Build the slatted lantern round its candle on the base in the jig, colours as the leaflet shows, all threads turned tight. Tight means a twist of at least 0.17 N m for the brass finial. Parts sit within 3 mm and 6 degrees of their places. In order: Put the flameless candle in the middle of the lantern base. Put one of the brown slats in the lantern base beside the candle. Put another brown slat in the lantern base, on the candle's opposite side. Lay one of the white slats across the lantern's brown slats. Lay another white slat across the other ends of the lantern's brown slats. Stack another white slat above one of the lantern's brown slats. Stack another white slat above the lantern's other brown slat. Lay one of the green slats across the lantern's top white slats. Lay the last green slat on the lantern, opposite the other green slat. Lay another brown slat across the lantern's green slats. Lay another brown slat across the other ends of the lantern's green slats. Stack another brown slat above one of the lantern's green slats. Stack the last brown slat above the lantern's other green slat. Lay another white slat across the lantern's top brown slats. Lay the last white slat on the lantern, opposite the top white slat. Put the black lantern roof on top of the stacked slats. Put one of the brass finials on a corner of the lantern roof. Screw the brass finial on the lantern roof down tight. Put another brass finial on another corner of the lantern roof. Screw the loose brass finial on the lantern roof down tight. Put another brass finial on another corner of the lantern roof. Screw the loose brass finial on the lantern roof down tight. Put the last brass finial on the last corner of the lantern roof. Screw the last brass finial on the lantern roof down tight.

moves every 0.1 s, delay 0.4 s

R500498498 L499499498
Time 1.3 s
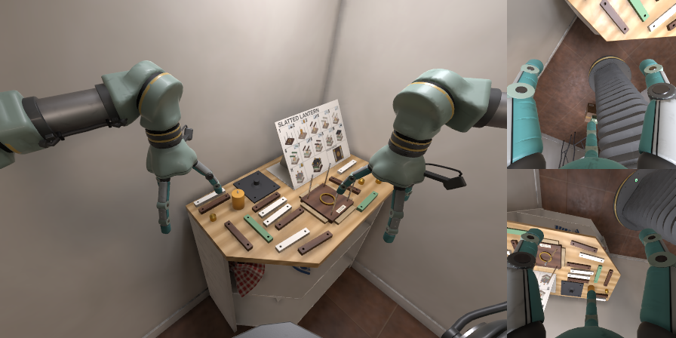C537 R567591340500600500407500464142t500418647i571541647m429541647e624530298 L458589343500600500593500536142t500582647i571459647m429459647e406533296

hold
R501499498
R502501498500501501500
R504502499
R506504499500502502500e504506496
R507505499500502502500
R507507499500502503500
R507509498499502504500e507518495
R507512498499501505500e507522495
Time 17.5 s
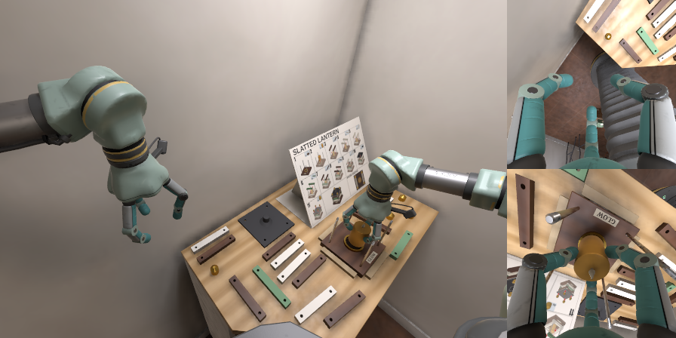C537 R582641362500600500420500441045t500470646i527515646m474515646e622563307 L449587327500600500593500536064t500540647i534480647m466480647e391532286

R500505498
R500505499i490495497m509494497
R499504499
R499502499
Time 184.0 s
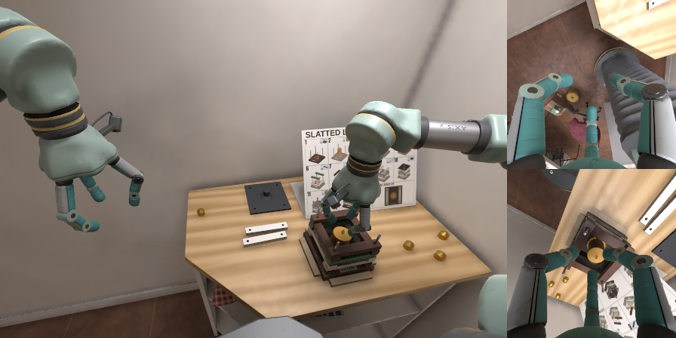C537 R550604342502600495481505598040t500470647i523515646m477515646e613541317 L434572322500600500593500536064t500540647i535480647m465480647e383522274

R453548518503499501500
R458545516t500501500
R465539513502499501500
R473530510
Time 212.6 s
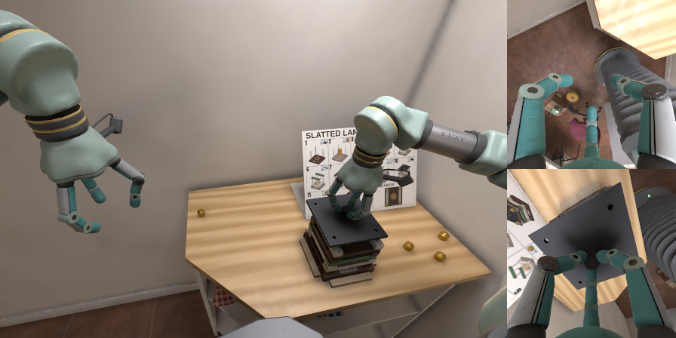C537 R557604350499600500429499430018t500484646i514508646m484509646e619555312 L434572322500600500593500536064t500540647i535480647m465480647e383522274

R500499499
R500501498
R500503498
R499504498
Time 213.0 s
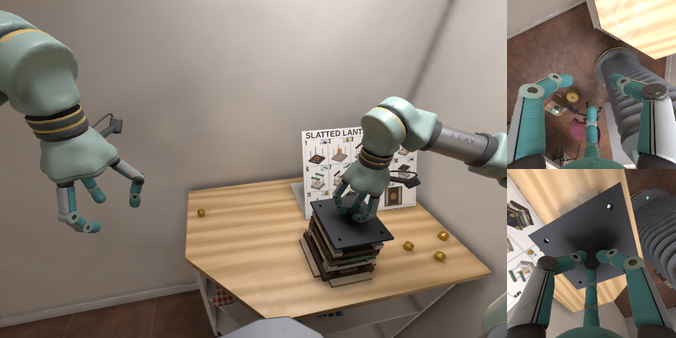C537 R560604348499600499429498430018t500484646i514508646m484509646e620555311 L434572322500600500593500536064t500540647i535480647m465480647e383522274

R499505499
R499505499
R500505499
R500504499
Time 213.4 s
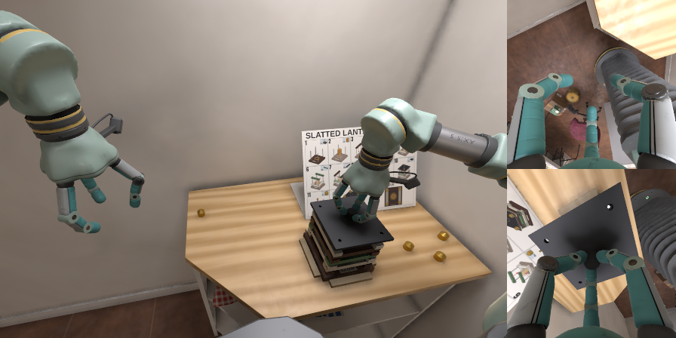C537 R560605348499600499429498430018t500484646i514508646m484509646e620555311 L434572322500600500593500536064t500540647i535480647m465480647e383522274

R500504498
R499504498t499509496i488496495m515491492
R499505498
R499504499
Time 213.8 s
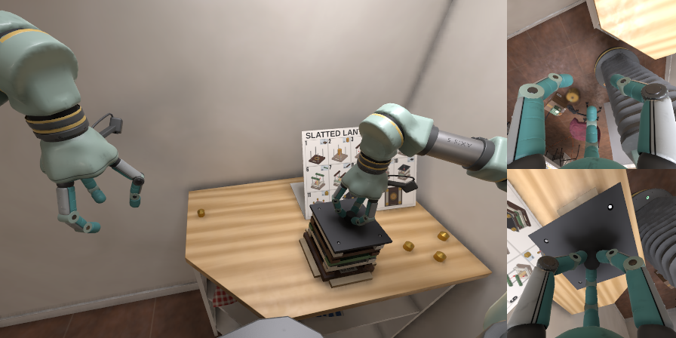C537 R560608348499600499429498430018t500484646i514508646m484509646e620556311 L434572322500600500593500536064t500540647i535480647m465480647e383522274

R499502499
hold
hold
Rt500506498i492497497m510494495
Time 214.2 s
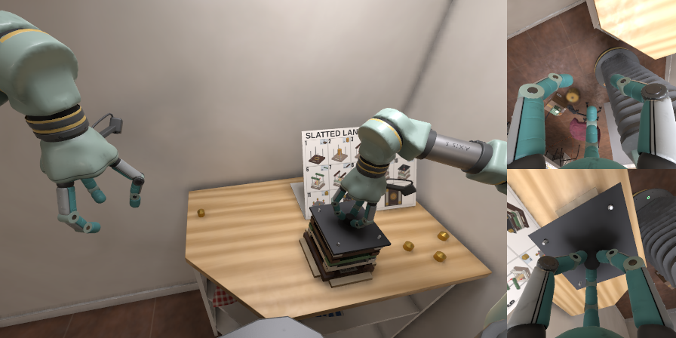C537 R560610348499600499429498430018t500484646i515509646m484509646e620556311 L434572322500600500593500536064t500540647i535480647m465480647e383522274

R500496499501499500500t500501499i498499499m502499499
R500486499501497499500t500499500i501501500m499501500
R500474499501493499500t500498500i502501500m498501500
R499462499501481499500t500497500i503502500m497501500
R503459499501470499500t500494500i505503500m495503500
R515472499500462499500t500492500i506504500m495503500
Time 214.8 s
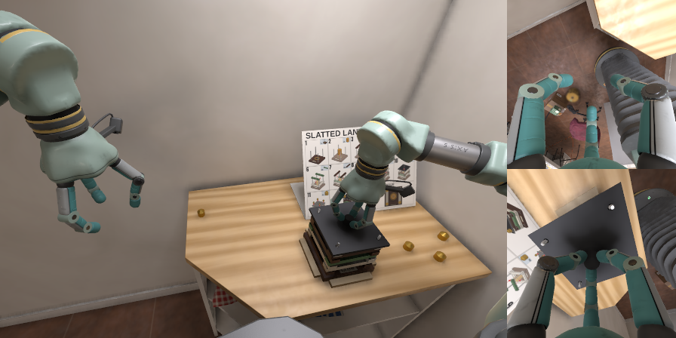C537 R560611348499600499429498430018t500484646i515509646m484509646e620556311 L434572322500600500593500536064t500540647i535480647m465480647e383522274

R528490500500460500500i505503500m496503500
R536510501500460500500t500496500
R538521501500460500500i502501500
R537527501500460499500
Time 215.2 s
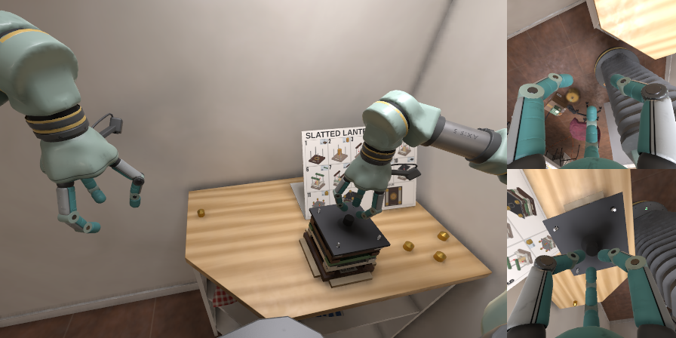C537 R561599348500600500446500416026t500480646i518511646m481510647e619553311 L434572322500600500593500536064t500540647i535480647m465480647e383522274

R535528501500459500500
R535528501500459500500
R536529501501461500500
R540531501501470500500e509505480
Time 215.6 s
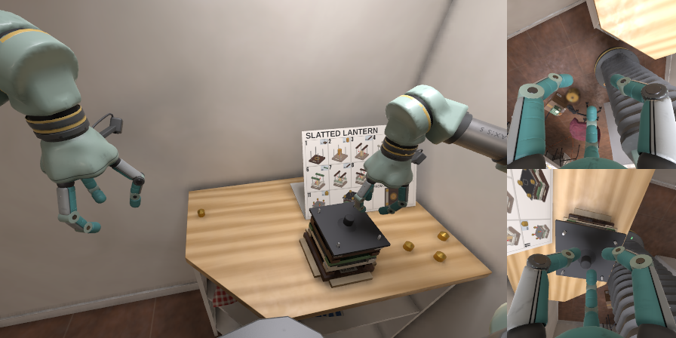C537 R572600349500600500493500400037t500473646i523513646m477513647e625553303 L434572322500600500593500536064t500540647i535480647m465480647e383522274

R544535501501481500500e508505482
R548538502e506505484
R549539502500497499500e505503488
R545536502e503502494
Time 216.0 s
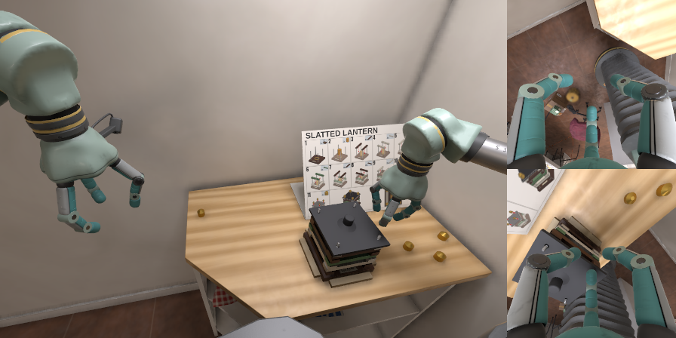C537 R584610350500600499538500408038t500473646i523514646m477513647e630555295 L434572322500600500593500536064t500540647i535480647m465480647e383522274

R539531501e501503497 Le500501501
R529523501501500500500
R521516500
R512508499
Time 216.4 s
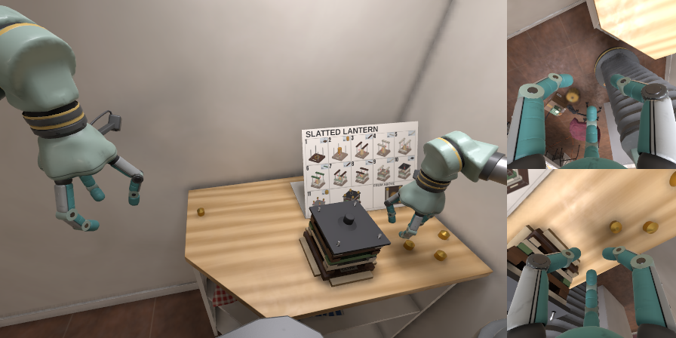C537 R603625351500600500558500419038t500473646i523514646m477513647e632555288 L434571322500600500593500536064t500540647i535480647m465480647e383522274

R505502499
hold
hold
R497504499
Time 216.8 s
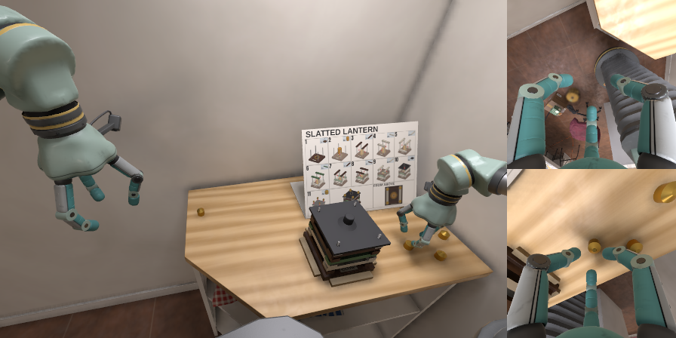C537 R615635352500600500559500419038t500473646i523514646m477513647e633556287 L434571322500600500593500536064t500540647i535480647m465480647e383522274

R496509499
R497515499
R498516499
R499515499
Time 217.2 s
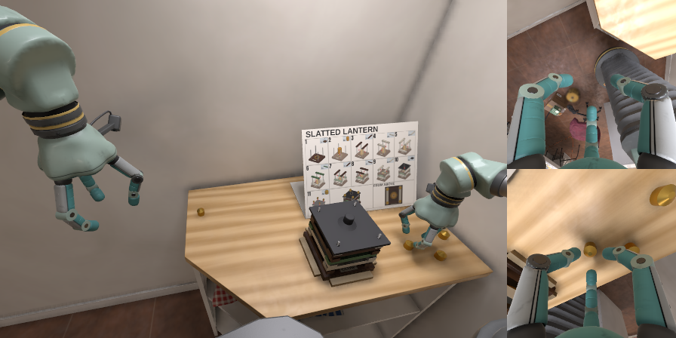C537 R617636352500600500559500419038t500473646i523514646m477513647e633556287 L434571322500600500593500536064t500540647i535480647m465480647e383522274

R500512499
R500509499
R499506499
hold
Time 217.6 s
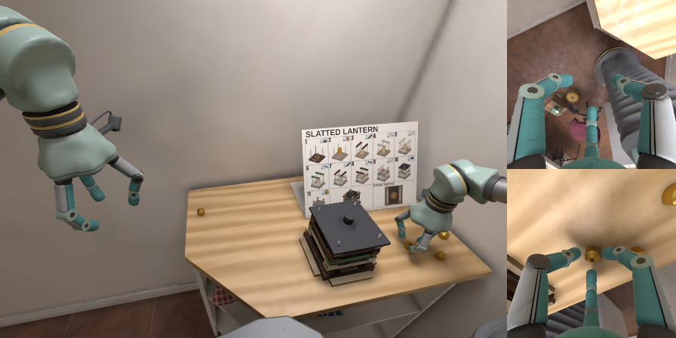C537 R616642353500600500559500419038t500473646i523514646m477513647e632556288 L434571322500600500593500536064t500540647i535480647m465480647e383522274

hold
hold
Rt500504500i497498500m504498500
Rt500511500i490494500m510494500
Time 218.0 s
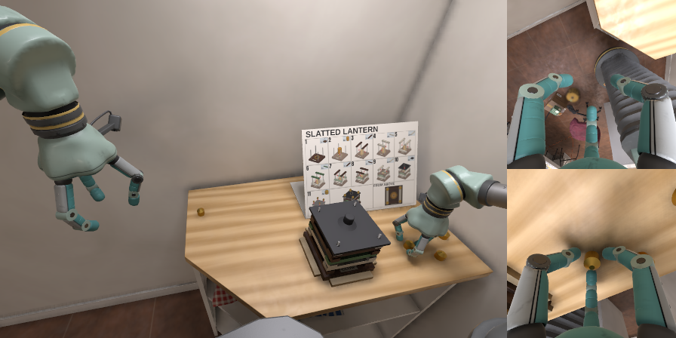C537 R616646353500600500559500419038t500473646i523514646m477513647e632557290 L434571322500600500593500536064t500540647i535480647m465480647e383522274

Rt500511500
Rt500503499i496497498m505497498
Rt500505498i493496496m508495496
Rt500506497i491495495m510495495
R499497499t500507497m509495496
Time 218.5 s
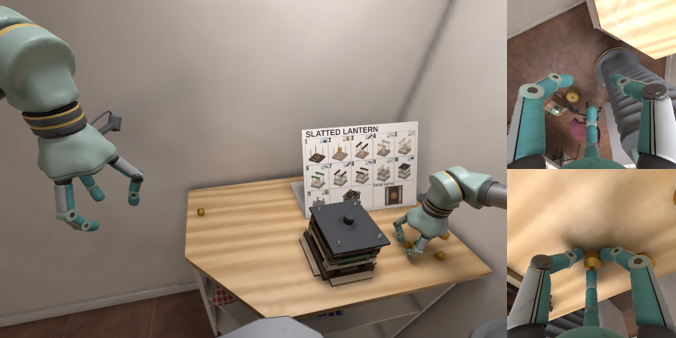C537 R616646352500600500559500419031t500477646i521512647m480512647e632557290 L434571322500600500593500536064t500540647i535480647m465480647e383522274

R498486499500499500500
R496474500500496500500
R490467502500484500500
R483467504500471500500
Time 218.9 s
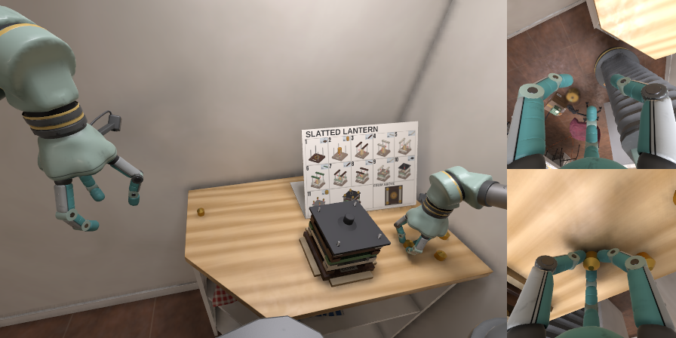C537 R616646352500600500559500419020t500482646i516509646m485509646e631557290 L434571322500600500593500536064t500540647i535480647m465480647e383522274

R478468505500463500500
R476470506500460500500
R476470506500460500500
R476470506500460500500
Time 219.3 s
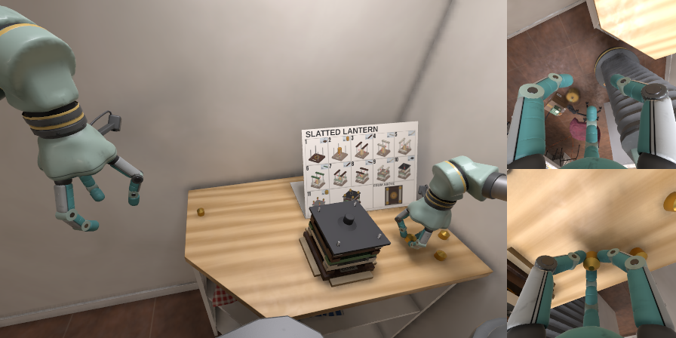C537 R614638353500600500568500427019t500483646i516509646m485509646e632556289 L434571322500600500593500536064t500540647i535480647m465480647e383522274

R476470505500460500500
R476470505500460500500
R475471506500460500500
R474472507500460500500
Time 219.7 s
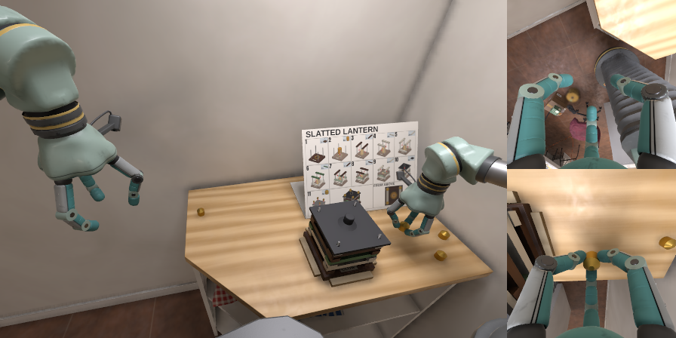C537 R605627356500600500595500469019t500483646i516509646m485509646e631555290 L434571322500600500593500536064t500540647i535480647m465480647e383522274

R472474507500460500500
R471477507500460500500e488495522 Le501500502
R469481508500460500500
R468484508500461500500
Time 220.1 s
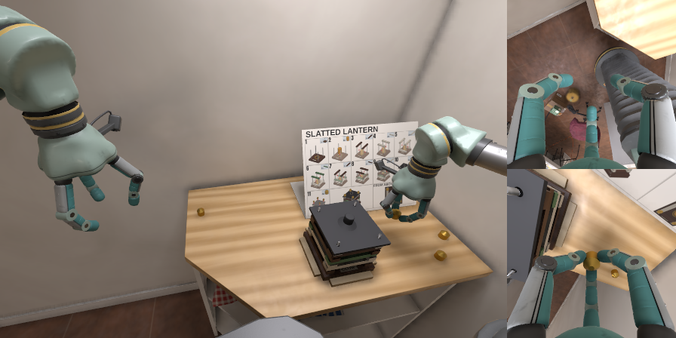C537 R598618358500600500599500514019t500483646i516509646m485509646e629555295 L434571322500600500593500536064t500540647i535480647m465480647e383522274

R469491507500465500500
R472495506500470500500
R478497505500477500500
R484498503500483500500
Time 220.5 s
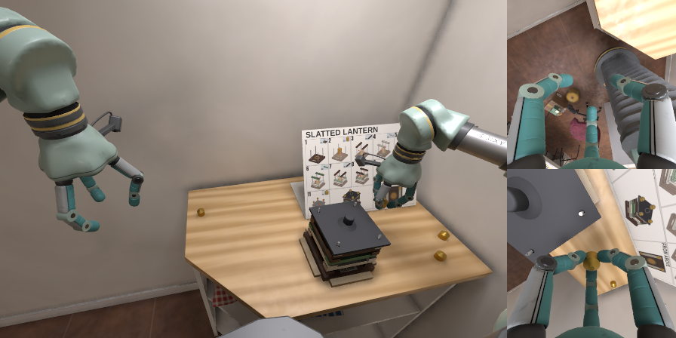C537 R586609362500600500575500566019t500483646i516509646m485509646e626554302 L434572322500600500593500536064t500540647i535480647m465480647e383522274

R491498501500490500500
hold
hold
hold
